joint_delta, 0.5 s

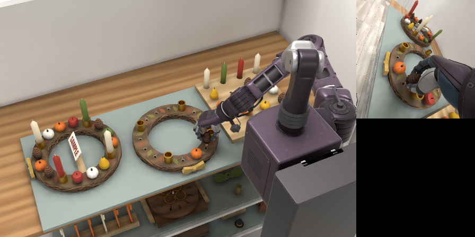R joints 88 28 -109 132 -140 56 -115, 361 51 960, 1 0 -100, 57 82 1, 23, tips 13 21 104, 20 57 105, 5 57 105, -9 36 47, -18 35 43. Torso joints 715. Base. Camera -514 516 2074, 64 -27 -72, -40 -92 -1

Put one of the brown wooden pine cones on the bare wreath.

R481496493487479496500485t501517495i499490498m500491497r500500500l500500500 B500500500
